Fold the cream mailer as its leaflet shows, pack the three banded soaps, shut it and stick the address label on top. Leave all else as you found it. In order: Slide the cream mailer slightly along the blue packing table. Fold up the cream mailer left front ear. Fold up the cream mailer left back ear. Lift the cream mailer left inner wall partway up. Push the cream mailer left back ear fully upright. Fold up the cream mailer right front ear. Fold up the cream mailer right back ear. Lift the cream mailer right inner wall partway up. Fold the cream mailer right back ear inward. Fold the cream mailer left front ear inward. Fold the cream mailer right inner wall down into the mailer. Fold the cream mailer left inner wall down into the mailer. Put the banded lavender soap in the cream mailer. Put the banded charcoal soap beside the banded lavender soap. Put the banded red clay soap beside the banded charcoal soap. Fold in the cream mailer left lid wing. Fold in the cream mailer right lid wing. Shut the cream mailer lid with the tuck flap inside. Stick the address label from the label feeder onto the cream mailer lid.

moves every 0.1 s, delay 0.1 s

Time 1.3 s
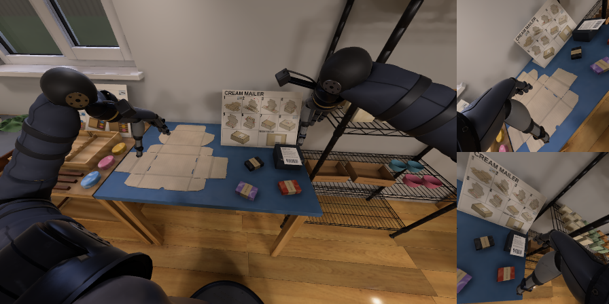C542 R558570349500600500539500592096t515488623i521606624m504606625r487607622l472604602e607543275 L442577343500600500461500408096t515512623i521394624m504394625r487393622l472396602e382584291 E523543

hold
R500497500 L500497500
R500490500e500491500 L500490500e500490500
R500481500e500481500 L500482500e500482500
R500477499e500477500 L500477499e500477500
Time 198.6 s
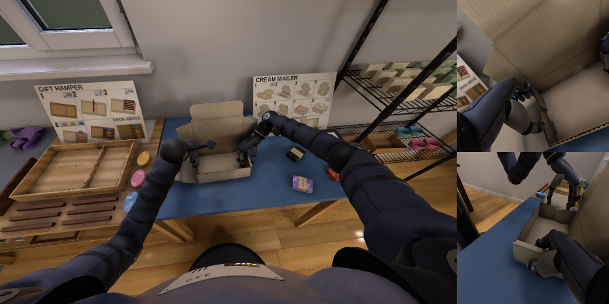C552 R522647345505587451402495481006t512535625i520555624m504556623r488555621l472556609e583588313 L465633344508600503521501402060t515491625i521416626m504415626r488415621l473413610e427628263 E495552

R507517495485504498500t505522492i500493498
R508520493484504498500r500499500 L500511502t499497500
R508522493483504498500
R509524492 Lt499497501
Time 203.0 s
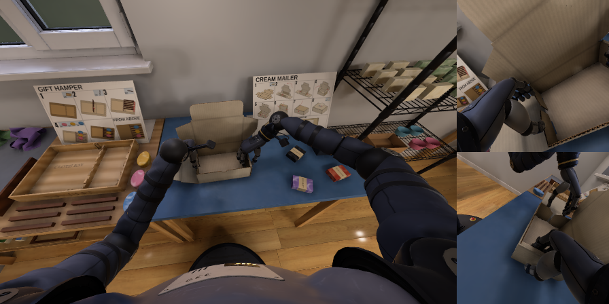C552 R523644345498599487401496484021t515529625i521564626m504565625r487565621l472568609e602586303 L465633343508600503521501402061t515491624i521416625m504415626r488415621l473413610e425627263 E495552

R500500500509500502500 Lt500493500
hold
R500502502500500500500
R500502502
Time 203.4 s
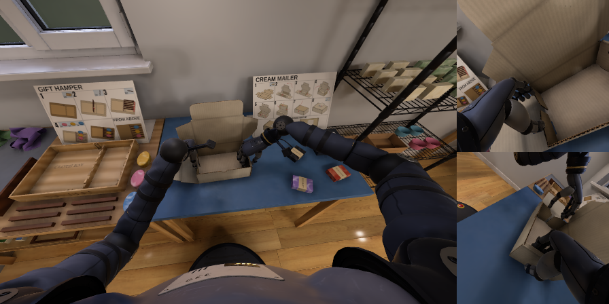C552 R523643345495600499402495483022t515529625i521565626m504565626r487565621l472568609e605586301 L465633343508600503521501402060t515491625i521415625m504415626r488415621l473413610e425627263 E495552

hold
hold
Ri499499499m500499499 L498510501i501499501
L499508501
L499506501
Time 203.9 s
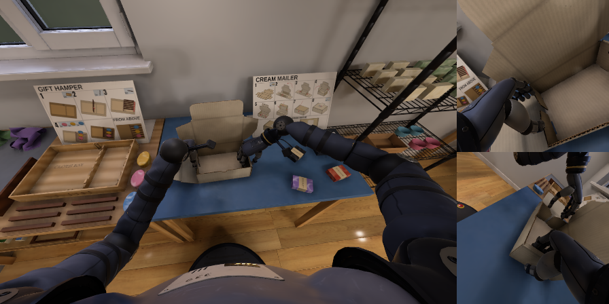C552 R523643345495600498401495483021t515529625i521565625m504565625r487565621l472568609e605586301 L465633343508600503521501402057t515488625i522416626m504415626r488415621l473413610e425627263 E495552

Rm500498500 L499505501
Ri500499500 L499505500t500499500i500497500
Lt500501500
Lt500502500
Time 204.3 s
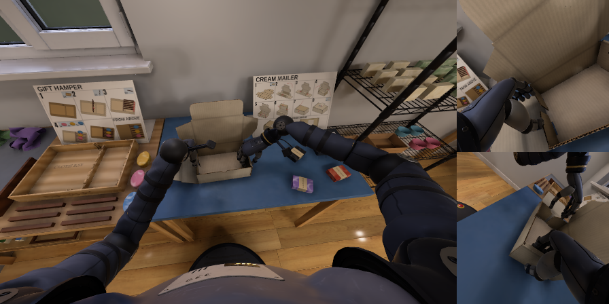C552 R523643345495600498401495483021t515529625i521565625m504565625r487565621l472568609e605586300 L465633343508600504521502402055t515486625i522416626m504415626r488415621l473413610e425627262 E495552

Lt500503499i499498499
Lt500504499
hold
Lt500504500
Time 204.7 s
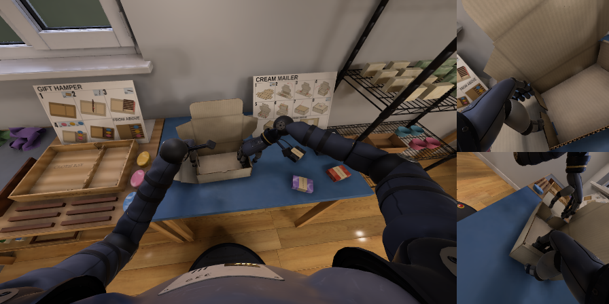C552 R523643345495600498401495483021t515529625i521565625m504565625r487565621l472568609e605586300 L465633343508600504521502402058t515488624i521414625m504415626r488415621l473413610e425627262 E495552

Ri501499501 Lt500504501
R500502501499500500500t500505500i501501501m500499500r500495500l500495500 Lt500504501
R500505502494500499500t501506499i500498500l500494500 Lt500505501i500501501
R500508503488500498500t501510497i499496498m500497499r501497500e485500511 Lt500505500
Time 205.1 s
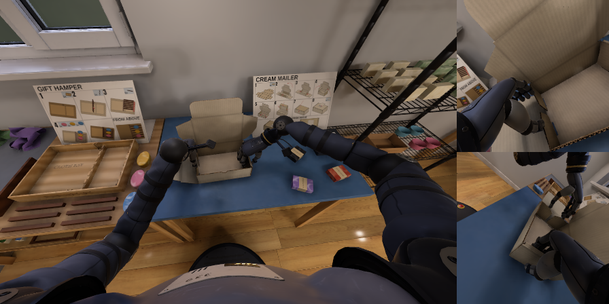C552 R523644345496600495401495484017t515532625i521565626m504564625r487563622l472564609e604586301 L465633343508600503521502402059t515489624i521413625m504415626r488415621l473413610e425627263 E495552

R499509503485499497500t502515495i499491497m500494498r501497499l500496500 Lt500506500
R500507503484499497500t501514495i500492497m500494498 L500506499i500502500
R500505501484499497500 Li500502500
R499504500484499497500i500495499l501499500
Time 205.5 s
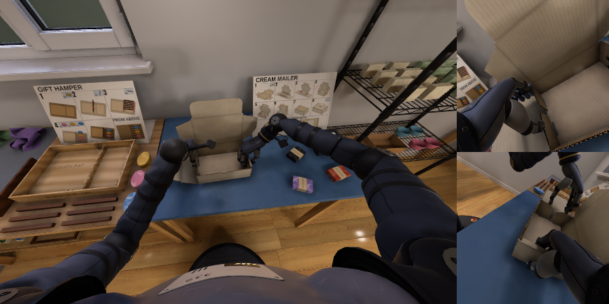C552 R523647345500596473401495484005t516540622i521560624m504560624r488561621l472561609e595587307 L465633343508600503521501402061t515491624i521414626m504415626r488415621l473413610e425627262 E495552

R499503500483499497500
R499503499484499497500 Li500502500
R499502498486499498500i500494498l500499500 Lt500503500i500503500
R500503497488500498500
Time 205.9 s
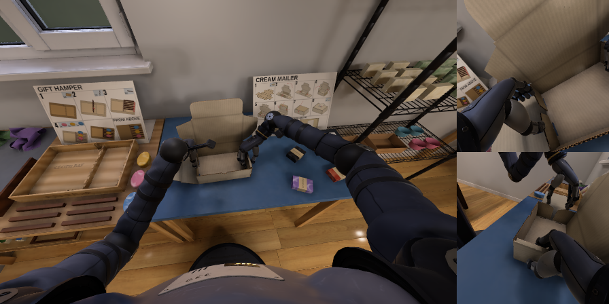C552 R523646345504588453402495483006t514539622i521559624m504560624r488560621l473560609e586588311 L465633344508600503521501402062t515492624i521415625m504415626r488415621l473413610e425627263 E495552

R502507497489500498500t503511496
R503511496491500498500m500498500l500499500
R503515495492501498500t505512496
R504517494t504512496 Lt499503500
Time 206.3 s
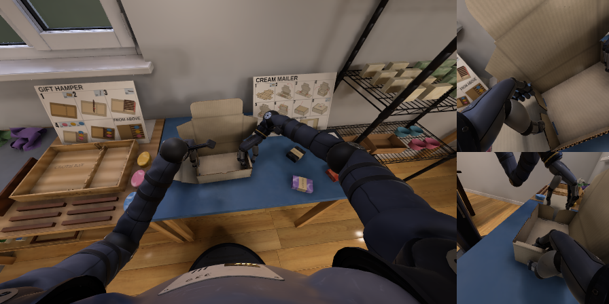C552 R523646345504586449402494482006t513538622i521559624m504559624r488560621l472559609e583588313 L465633344508600503521501402060t515491624i521416625m504415626r488415621l473413610e425627263 E495552

R504517494m500498499l501499500
Rt503512496
hold
hold
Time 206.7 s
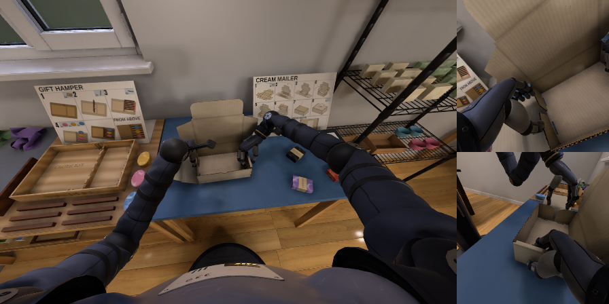C552 R523647345504586450402494482005t514538622i521559624m504559624r488560621l472558609e583589312 L465633344508600503521501402059t514490624i521417625m504415626r488415621l473413610e425627263 E495552

hold
R503512496494502499500t502508498i500497499m500499500 Lt501504501i501500500
R503507497498502501500t500502500i500499500l501500500 Li501499500
R502504498503502502500t500499500i500501500m500501500r500501500l500501500
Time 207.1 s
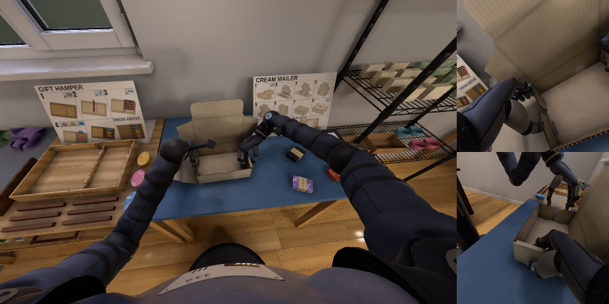C552 R523647344503587451402494482006t514538623i521559624m504559624r488560621l472558609e585589311 L465633344508600502521501402059t515490625i521417625m504415626r488415621l473413610e425627263 E495552

R501502499508502502500t500498500i500502500m500502500r500503500l500503500e519498493
R500498500513503503500t500496500i500504500m500504500r500504500 Lt501504500i500498500
R500494500516503503500t500501500i500499500m500499500r500501500l500499500 L500505498
R500490500518502503500t500493500i500505500m500505500r500505500l500507500 L500496498t500504499i499498500
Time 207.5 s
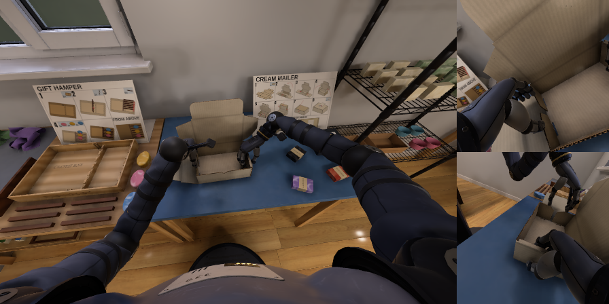C552 R523646345499595469402493484012t514535623i521562624m504562624r488563621l472561609e595587307 L465632343508600502521501402059t515491625i522417625m504415626r488415621l473413610e425627263 E495552

R500487500518501503500r500504500l500508500 L500486499i499498500
R500481499517501504500t501487501i500509501m500510501r500509501l499514500 L500477500t500500499
R499475498515501503500t501493501i500504501m500505501r500503501l501507500 L499477499500501500500t500497500i500504500m500504500r500504500l500503500
R495469499509501502500t501487501i500511501m500511501r500510500l501512500e513484497 L493485494500510499500t500488500i500512500m500512500r500512500l500511500
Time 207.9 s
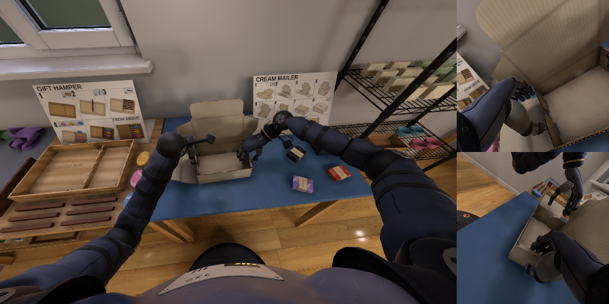C552 R523638345494600493402493483029t515525624i521569625m504569625r488570622l471572610e605584301 L465625343508600502520501402062t515493624i521416625m504416626r488416621l473414610e426625267 E495552

R488466502504500500500t500490500i500510500m500510500r500509500l501509500 L487493489501520498500t500487500m500512500r500512500
R473475505501500497500t500491500m500508500 L481498486501526497500t500488500i500511500m500511500r500510500l500509499
R458489507500500496500 L479499484500528496500t500491500l500502499
R457505508500500496500 L479499484500528496500t500495499i500504499m500503499l500503500
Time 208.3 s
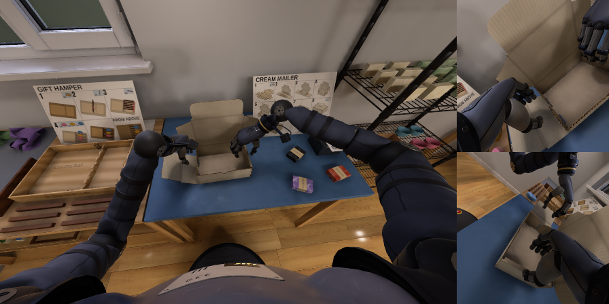C552 R513628347497600497401496484049t515515624i521579625m504579625r488579622l472581610e599579307 L459623337512599500486501401034t515479624i521429626m504429626r488429622l473426609e413624260 E495552

R465518508501500496500 L480499485501528496500t499500500i500501500m500501500
R481533505 L480499486501529495500t500496499i500503499m500502499
R495543502e489517498 L479499487501529495500t501486497i500508499m500504499
R502544501e494517495 L476500489503528495500t500498500i500501500m500501500
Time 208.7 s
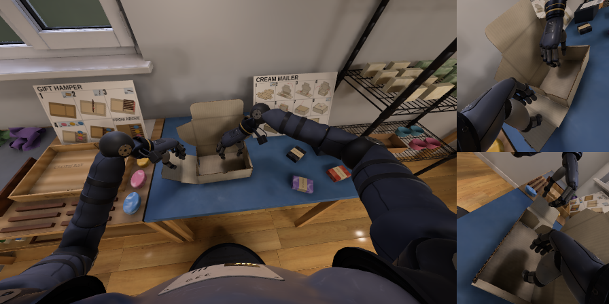C552 R503640349501600497401500484050t515515624i521579625m504579625r488579622l472581610e589585311 L450622331517599495447505416025t515473623i521434625m504432625r488429622l473427609e400619253 E495552

R502536501e495514496 L473501491506527495500t500503501i500497501m500498501
R501525500 L469503493509526494500i500494501m500497501
R500517500 L466504496510525493500
R501515500 L466503498511523492500
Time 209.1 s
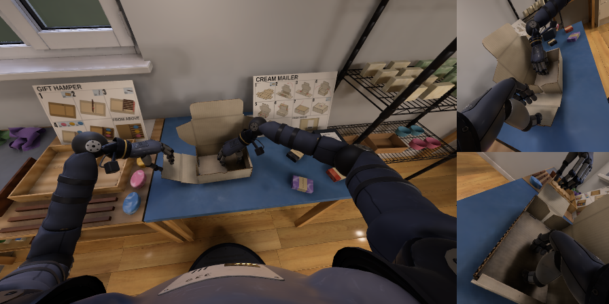C552 R503650350500600498401500483050t515514624i521579625m504577625r488579622l472581610e587589310 L438623328524597500420519443030t515476624i521430625m504430625r488429622l473427609e393615248 E495552

R502519500 L467504500510522493500
R503520500t500502501m500503501 L471506502509520494500
L474506504507517495500
Rt500503501i499501501m500504501 L479505504506514496500
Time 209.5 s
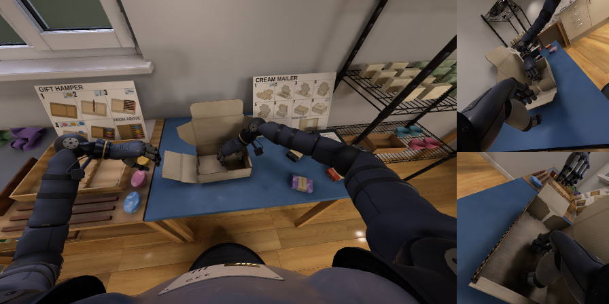C552 R503651351500600499401500484050t515513624i522578625m504577624r488579622l472581610e586589311 L425624328534594505410534472030t515476624i521430625m504430625r488429622l473427609e390612250 E495552

Rt500504501m499505502 L484503503505511497500
Rt499504501 L491502503503507499500
Ri499502501m499505502
Rt499504501m499505502 L500502503499500500500
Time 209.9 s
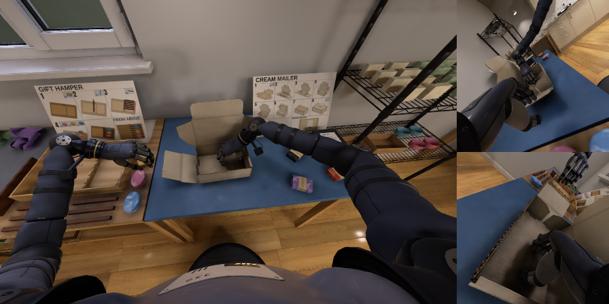C552 R503650351500600499401500483050t515513625i521578625m504577625r488579622l472581610e586589311 L421624328537593507409537484030t515476624i521430625m504430625r488429622l473427609e389611252 E495552

Rt499505500m499506501
Ri499502500 L500503504499500498500
Rm500506501 L498511506501501490500
Ri498502500 L496520507503501482500
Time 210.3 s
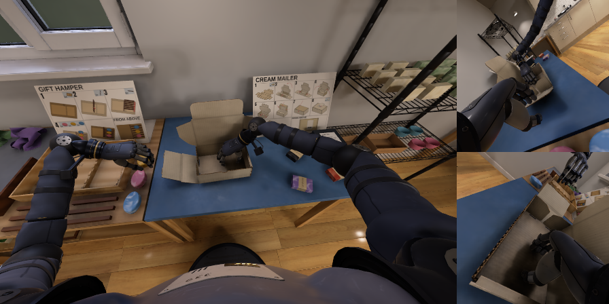C552 R503650351500600499401500483050t515514624i521579625m504579625r488579622l472581610e586589311 L421626329542590507411543484030t515476624i521430625m504430625r488429622l473427609e390612252 E495552

L498527506502501481500
Rt499505500 L501530505501500486500
Rm500505502 L504528504501500491500
L506523504501500495500
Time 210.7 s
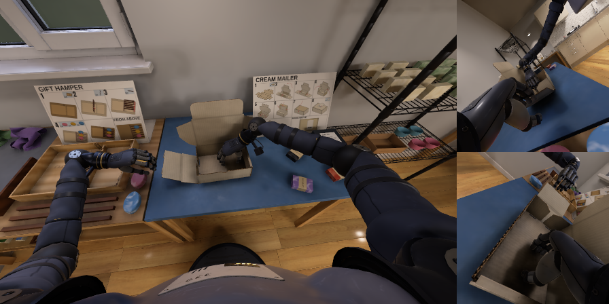C552 R503650351500600499401500484051t516514624i521579625m504579625r488579622l472581610e586589311 L422636330561578509423562487030t515476624i521430625m504430625r488429622l473427609e396617253 E495552

L507517504500500498500
Rt498505500 L507513504
hold
hold
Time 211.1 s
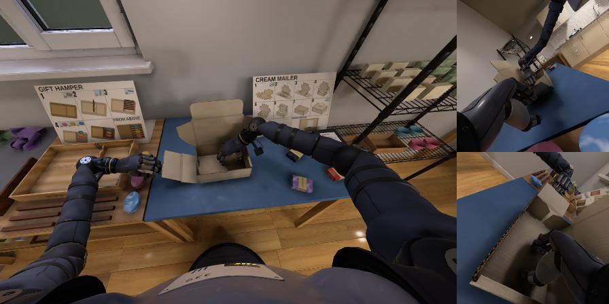C552 R503650351500600499401500484051t516514624i520579625m504579625r488579622l472581610e586589311 L425641330563577510424564487030t515476624i521430625m504430625r488429622l473427609e399619253 E495552

Ri500501500
Rt498506500 L500502503
hold
Ri500500501
Rt497506500 L499502504
Rm500505503 L499503504
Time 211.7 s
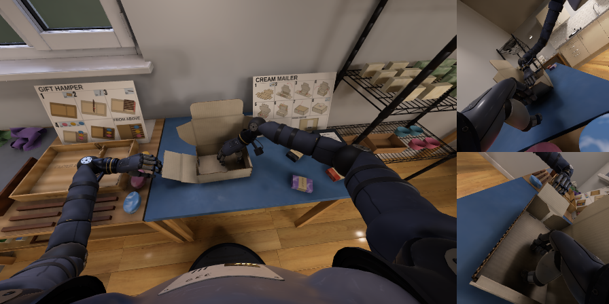C552 R503650351500600499401500484050t516514625i521579626m504579625r488579622l472581610e586589311 L424641330563577510424563487030t515476624i521430625m504430625r488429622l473427609e399619253 E495552

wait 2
Rt497507500
Ri500501500
L502501504
Rm499505502 L506499504500500499500
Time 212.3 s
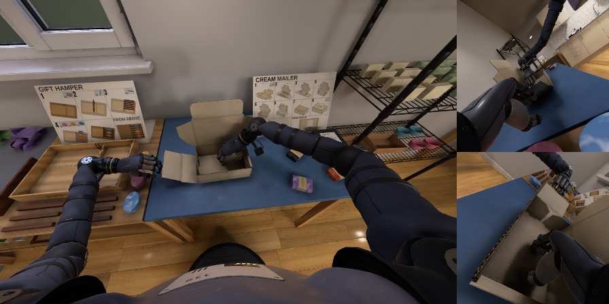C552 R503650351500600499401499484050t516514625i521579626m504579626r488579622l472581610e587589311 L424641330563577510424563487030t515476624i521430625m504430625r488429622l473427609e399619254 E495552

Rt496508499 L506501504500500500500
Ri501501499 L502504504499500503500
L504501504t500502500i500499500m500499500r500499500l500499500
L511490505500500500500
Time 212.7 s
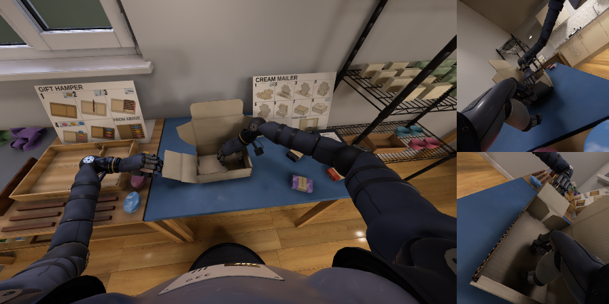C552 R503650351500600499401500484050t516514625i521579626m504579625r488579622l472581610e587589311 L426641331562578510423562487030t515476624i521430625m504430625r488429622l473427609e399619253 E495552

Rm499506502 L520481506500500497500t500503500i500497500m500497500r500497500l500497500
Ri499499500 L527477507500500496500
Rt496509499 L534479508500500495500t500504500i500496500m500496500r500496500l500496500
L540483510500500494500m500496500
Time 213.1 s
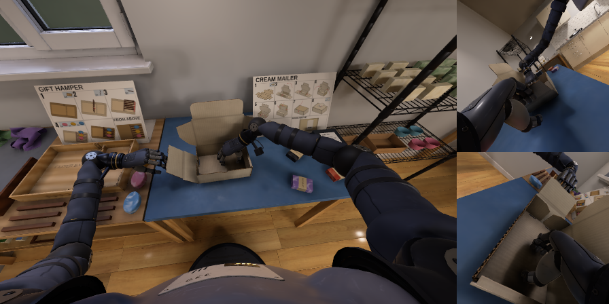C552 R503650351500600499401500484051t515514624i521579625m504579625r488579622l472581610e587589311 L436633332564576510425565488036t515479624i521427625m504428625r488427622l473424609e403621254 E495552

L544489511501500494500
L544495510501499494500
Ri500500501 L541502509500499494500m500498500
L536508509500500494500
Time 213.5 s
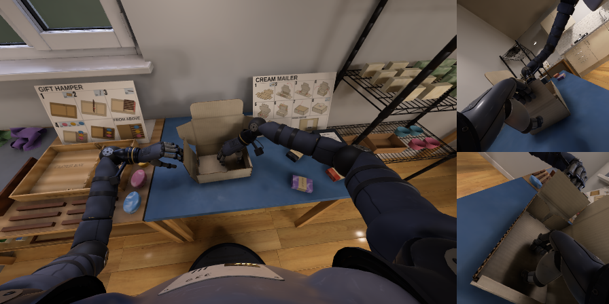C552 R503650351500600499401500484050t515514624i521579625m504579625r488579622l472581610e587589311 L454628335570570511431571488041t515481624i521425625m504425625r488424622l473422609e412625255 E495552

Rt496509500 L531513507501500495500m500499500
L526517503501500496500m500501500
Rm500505502 L519518501499500501500
Ri501500500 L513515502498500510500
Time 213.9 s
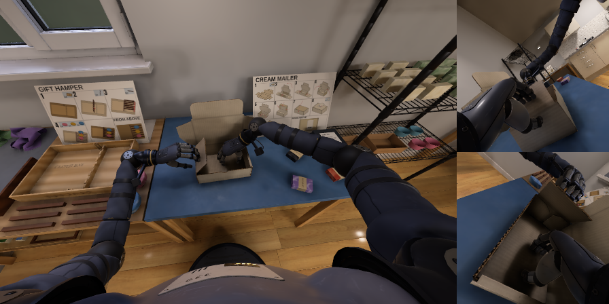C552 R503650351500600499401500484050t515514624i521579626m504579625r488579622l472581610e587589311 L467632337574566512435575489041t515482624i521425625m504424625r488424622l473422609e419628255 E495552

L508513503497500518500
Rt495509499 L506513503496500521500
L506515504496500520500t500497500i500502500r500506500l500506500
L505515504496500520500t501492500i500504500m500502500
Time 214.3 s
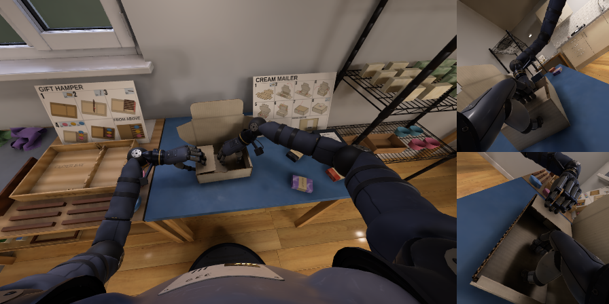C551 R503650351500600499401500484050t515514625i521579626m504579625r488579622l472581610e587589311 L470637337556582509419557486042t515482624i521425625m504424625r488424622l473422609e416626257 E495552

L504515504496500520500t501492499
L504516504497501520500m500503499r500501500
Rt495510499i500501500 L504518503496501520500i500503499r500501500
L504517503496500519500t500495499m500501500
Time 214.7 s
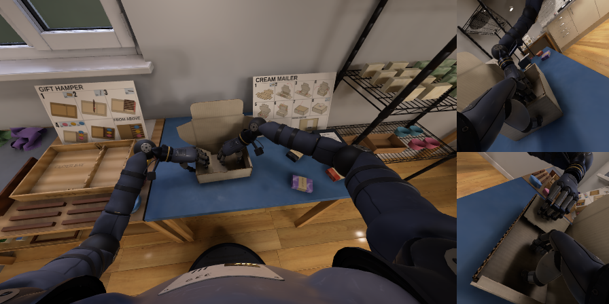C551 R503650351500600499401500484050t515514624i521579625m504579625r488579622l472581610e587589311 L470643337530595505406530485037t515479624i521427625m504427625r488429622l473428609e413623263 E495552

Rm500504502 L502514503496500519500r500502500
L501512503496500518500t500493499i500503500m500501500l500502500
L500509503497500516500t500492499i500504500m500502500
L498507503498500513500t500492499i500505500r500502499
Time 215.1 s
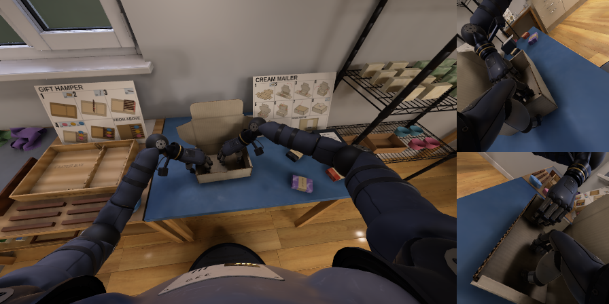C551 R503650351500600499401500484050t515515624i521579625m504580625r488579622l472581610e587589311 L470647336503600500401503484033t515476623i521429625m504428625r488430622l473429609e413620269 E495552

L497505503499500508500t500491499i500505499m500503500r500503499l500502500
L497503503499500504500t500491499i500506499m500503500r500501500l500502500
L496502502499500499500t500490498i500508498m500504499l500503500
L495501503500500496500t501489497i500509498m500505499r500501500
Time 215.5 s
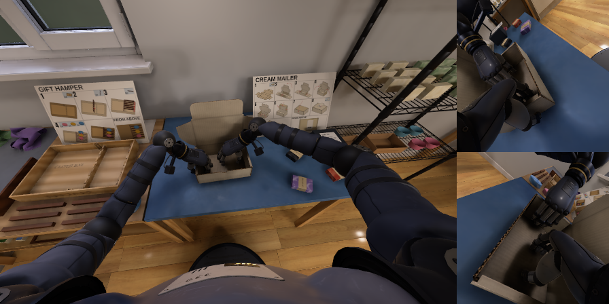C552 R503650351500600499401500484050t515515624i521579625m504580625r488579622l472581610e587589311 L469648336493600498402492484026t515472623i521431625m504430625r488432621l472431610e413619270 E495552

Rt494509499m499503503 L494500502501500494500t501489497i500511498m500505499r500503499l500503500
R501521499i500499500 L493499502501500493500t501489497i500512498m500506499e498504490
L493499502501500493500t501489497i499513497
Rm500502502 L494499502500500494500t501487497i499515496m501508498l500501500
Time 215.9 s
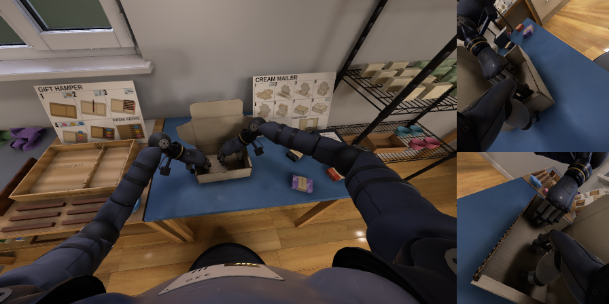C552 R503650351499600499401499484049t514516624i521579625m504580625r488579622l472581610e586589311 L468648336501600500401501484022t515469623i521432626m504431625r487432621l472434610e412621266 E495552

L496499502500500496500t501485496i499515496l500502500
Rt498506500 L497499503500500498500t502484495i500516495m501508497
Rt498505500 L498500503t502483494i500517495m500509497l500502500
R504521498t499504500m500500502 Lt502482493r500502500l500502500
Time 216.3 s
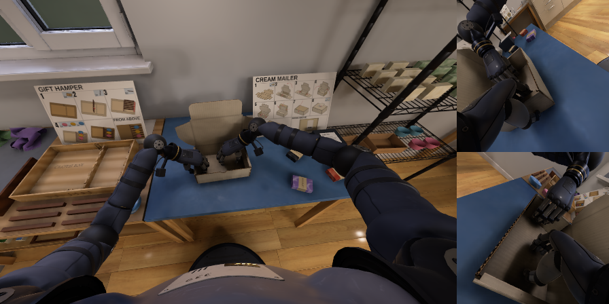C552 R502650351499600499401499484047t512518624i521579625m504581626r488579622l472581610e586589311 L467647336506600501402506484018t515467623i521434625m504434625r488434621l472436610e412621265 E495552

Lt502481493i499515495m500507498
Rt500503500m500499502 Lt502480493i499515495m500507498
Lt503480493i499515495r500502500l500501500
Rt501502500 Lt503479492i499515495m500506498l500501500
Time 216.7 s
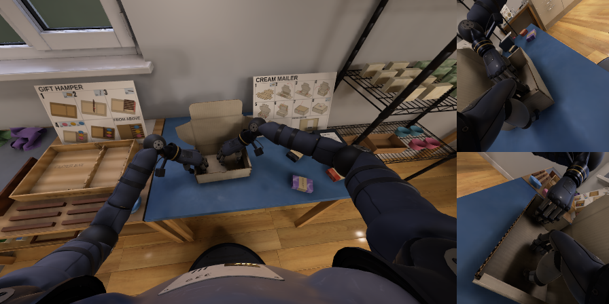C552 R503650351499600500401499484048t513517624i521579625m504580626r488579622l472581610e587589311 L467648336506600501402506484011t515465623i521438624m504438624r488435621l472438610e412621265 E495552

L501499503t503477491i499515495m500506498l500502500
Rt501502501m500499502 Lt503477490i499514495m500506498r500502500l500502500
Rt502502501 Lt503476489i500514495l500502500
Lt503475489m500505499r500502500l500503500
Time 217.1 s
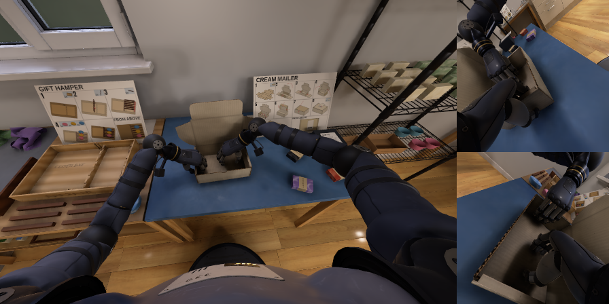C552 R503650351499600500401499484048t513516624i521579625m504579626r488579622l472581610e587589311 L467648336506600501402506484004t515462622i520443624m504442623r488437621l472440610e412621265 E495552

Rm500500501 Lt503474488i500514494r500502500
Rt503502501 Lm501506498r500502500
L503499503495500500500t502478490i498512495m501505498l501503499
L503500504488501500500t502481492i498510496m500504498r500501500
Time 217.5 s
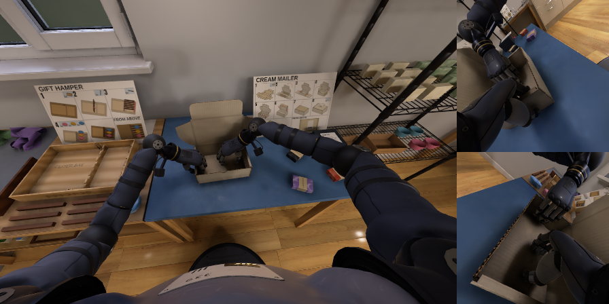C552 R503650351500600500401500484048t513516624i521579625m504579626r488579622l472581610e587589311 L467647336506600498402506483004t515462623i522443624m504443624r488440621l472442610e412621266 E495552

Rt504501500 L502500505483501499500t501483494i499509497m500503499
L502500505481501498500t501484494i500508497l500501500
R506521498t505500500 L502500504480501497500t501485495i500508498
L502500503480501497500i499507498
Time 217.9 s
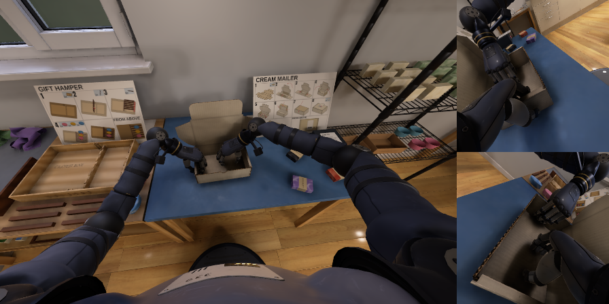C552 R502650351499600500401499483048t513516624i521579625m504579625r488579622l472581610e587589311 L467647336508596473401504484004t514463623i521444624m504443623r488440621l473443609e416617275 E495552

Rt505500501i500501500 L502500501481501497500t502486495m500502500
L502500500482501497500t503486495m500502499l500499500
Rt505499501 L502502499485501498500i500506497
Rt506499501m499499501 L501506498489500499500t505487496l500501500
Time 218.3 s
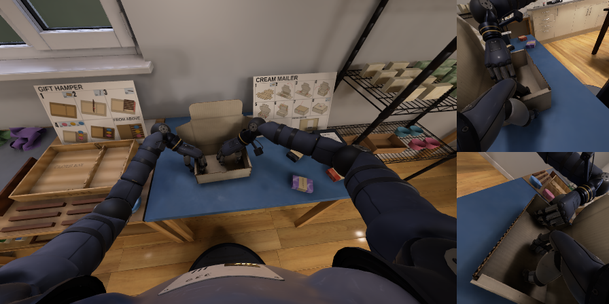C552 R503651351500600500401499483048t514516624i521579625m505580625r488579622l472581610e587589311 L467646335511587452401504484005t512464623i520444625m504443624r488440621l473443609e420614282 E495552

L500510498492500499500t506486495i500506498l500501500
Rt506498501 L500514497t507486495i500505498
Rt507498501m499499501 L500515496493499500500
Rt507497501 L500515496t504486495i500506498m500501500
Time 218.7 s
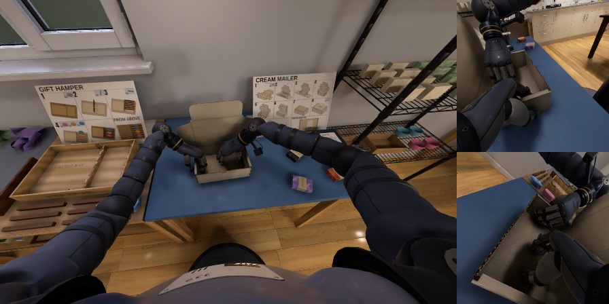C551 R502651352500600500401500483048t513516624i521579625m504580625r488579622l472581610e586589311 L467647335512586451401505485005t513464623i520444624m504443623r488440621l472444609e420614283 E495552

hold
L500514496
hold
Rt508496501m499498501 L500514496492499499500
hold
L499512497494499499500t502493498i500503499m500501500
Rt508496502 L498508498497498498500t500499500i500501500m500501500
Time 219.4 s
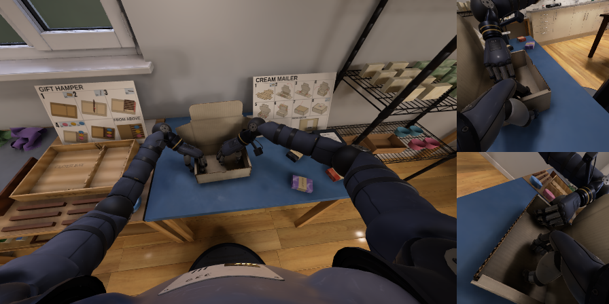C551 R502651351500600500401500483048t513516624i521579625m504579625r488579622l472581610e586589311 L467647335511587452401504485005t513463623i521443625m504443624r488440621l472444609e420614283 E495552

L498504499502498498500t500502500i500499500m500498500r500498500l500498500
L499502500508498500500t500503500i500497500m500497500r500497500l500497500
Rt508495501 L499500501512498501500t500504500i500496500m500496500r500495500l500495500
R506521497t507494501 L499497502515498502500t501508500i500492500m500492500r500492500l500491500
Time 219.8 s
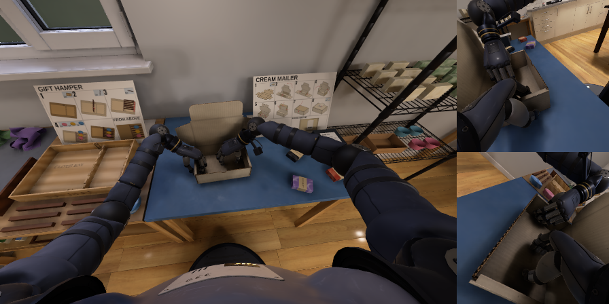C552 R503650351500600500401500483048t514516625i521579625m504578625r488579622l472581610e586589311 L466646335512592464402506484011t512466623i521440625m504440624r488438621l472441609e417616277 E495552

R506518497m499500501 L501494503517498502500t501508500i500491500m500492500r500492501l500490500
R506512497t508495500 L501490503518498503500t502507501i500492500m500493501r500495501l500491500
R505506498 L501485501517498503500t502507501i500494500m500494501r500495501l501491500
R504499498t508494500m500501501 L501479499516499503500m500495501l501493500
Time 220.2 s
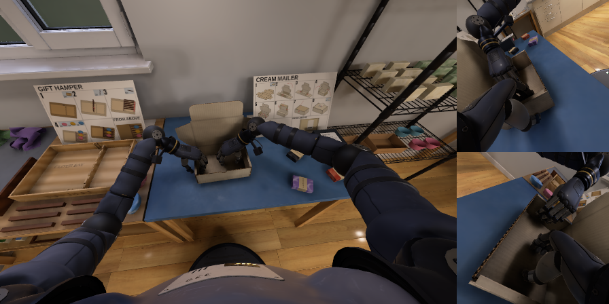C552 R503650350500600499401500483052t520512625i521579625m503579625r488579622l472581610e587589310 L466642335508599489402506483030t514475624i521430625m504431625r488430622l472429609e412618269 E495552

R503493498t502498500 L502481498513500502500i500498500
R501488499t496504499i500498500m501499499
R499488500t494512498i500494499m501497498 L500499499t500501500
R498494500t494502499i499500500m501500499 L499501500
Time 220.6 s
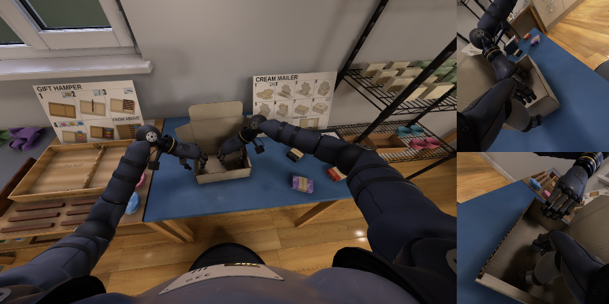C552 R503646350500600498401500483048t518515624i521577625m504578625r488579622l472581610e588587310 L466637335506600501402506483035t515478624i521428625m504428625r488427622l473425609e410619267 E495552

Rt497500500i500502500
hold
hold
hold
hold
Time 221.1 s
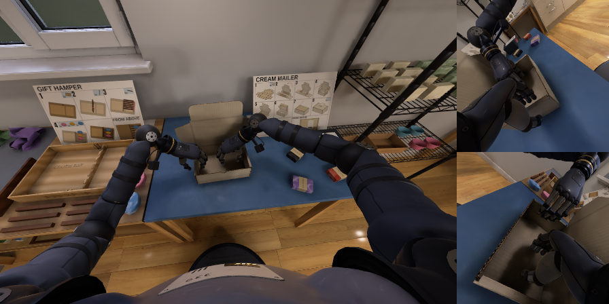C552 R503646349500600498401500484049t516515624i521579625m504579625r488579622l472581610e588587310 L466637335506600500402506483035t515479624i521428625m504428625r488427622l473425609e410619267 E495552

R501500498 L501500499
R502500497 L501500498
R501500498
hold
hold
